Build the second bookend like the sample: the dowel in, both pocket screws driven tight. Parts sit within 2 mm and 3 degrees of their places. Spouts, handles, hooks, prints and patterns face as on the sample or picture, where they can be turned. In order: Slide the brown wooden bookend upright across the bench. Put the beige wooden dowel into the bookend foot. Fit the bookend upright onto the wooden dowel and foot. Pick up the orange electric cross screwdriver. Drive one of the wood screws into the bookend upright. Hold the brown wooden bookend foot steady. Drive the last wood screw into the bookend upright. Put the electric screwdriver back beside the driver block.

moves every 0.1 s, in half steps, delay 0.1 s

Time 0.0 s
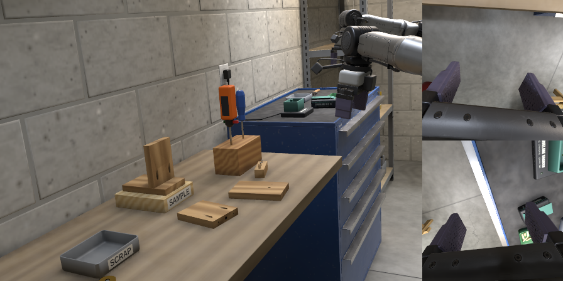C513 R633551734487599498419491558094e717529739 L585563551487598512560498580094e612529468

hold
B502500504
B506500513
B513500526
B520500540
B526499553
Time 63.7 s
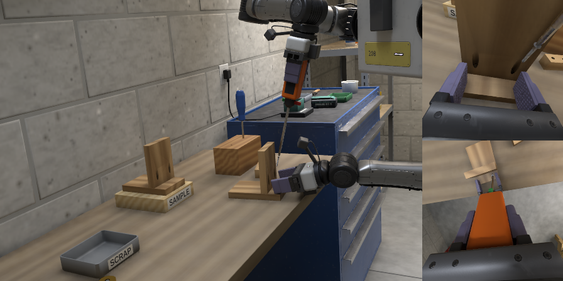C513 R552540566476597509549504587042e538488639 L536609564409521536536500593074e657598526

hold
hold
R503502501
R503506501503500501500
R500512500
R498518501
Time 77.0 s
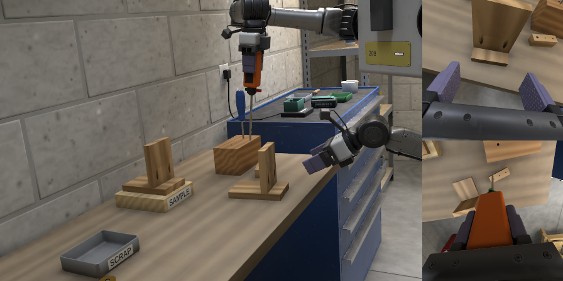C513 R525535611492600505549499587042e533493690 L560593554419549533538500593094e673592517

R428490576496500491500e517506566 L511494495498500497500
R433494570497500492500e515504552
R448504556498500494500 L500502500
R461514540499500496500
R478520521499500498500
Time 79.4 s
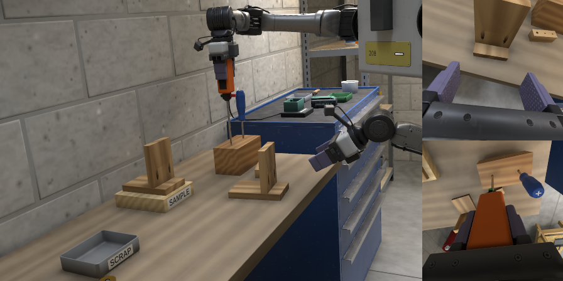C513 R509541628500600501549499587042e536499704 L562592553420550533538500593094e674591515

R500532500
R501540502
R501548502
R500552500
R498550501
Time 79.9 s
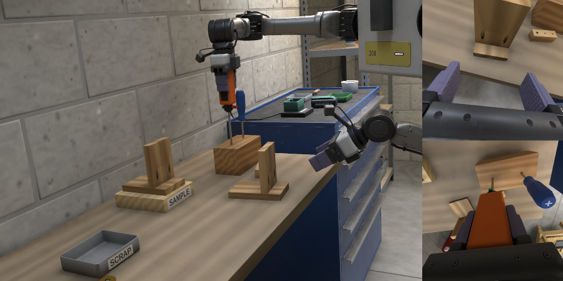C513 R509553628500600500549500587042e536505705 L562592553420550533538500593094e674591515

R498544501
R499534503
R501526502
R500516500
R500508500
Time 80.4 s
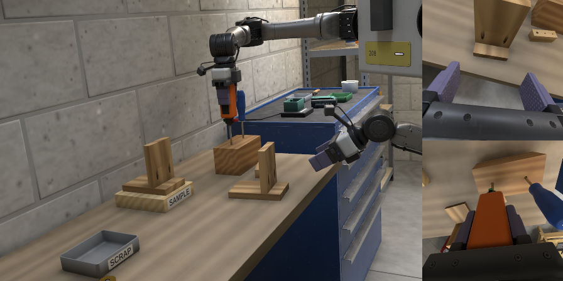C513 R509561628500600500549500587042e536509705 L562592553420550533538500593094e674591515

hold
hold
R500500500500500500524
hold
hold
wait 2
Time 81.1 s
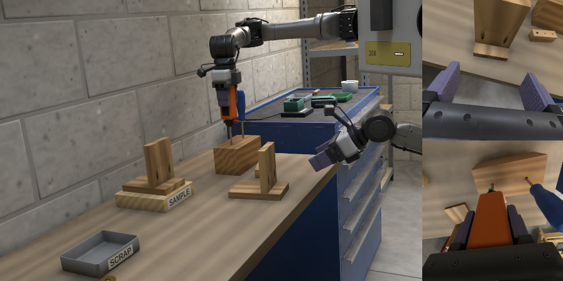C513 R509562628500600500549500587049e536509705 L562592553420550533538500593094e674591515

hold
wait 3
R500498500
R500494500
R498480501e501484502
R498464501
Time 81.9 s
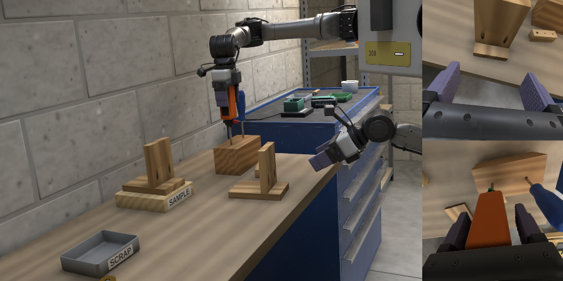C513 R509561628500600500549500587066e536508705 L562592553420550533538500593094e674591515

R498444501502500499500
R502432499503500501500
R507428496504500502500
R517434489507500507528
R531446482509500513500
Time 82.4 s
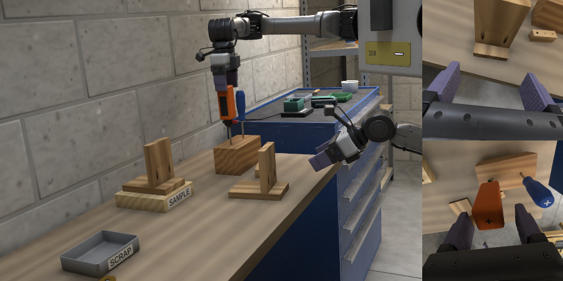C513 R509546628499600502549499587066e536500704 L562592553420550533538500593094e674591515

R543458474511500521500
R547472474513500523500
R545482473511500521500
R536490479510500515500
R525494486507500510500
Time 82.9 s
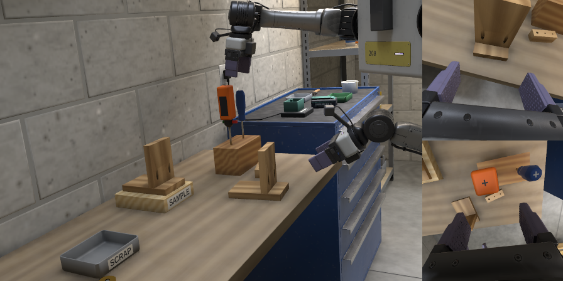C513 R519538622483598511549499587082e535494698 L562592553420550533538500593094e674591515

R513498494503500505500
hold
hold
hold
hold
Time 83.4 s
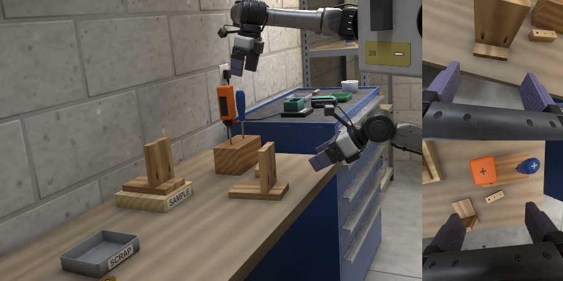C513 R522537620478597514549499587094e535492696 L562592553420550533538500593094e674591515

hold
hold
hold
hold
hold
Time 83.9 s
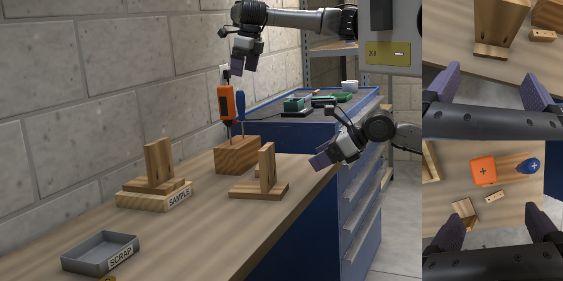C513 R522537620478597514549498587094e535492696 L562592553420550533538500593094e674591515

done
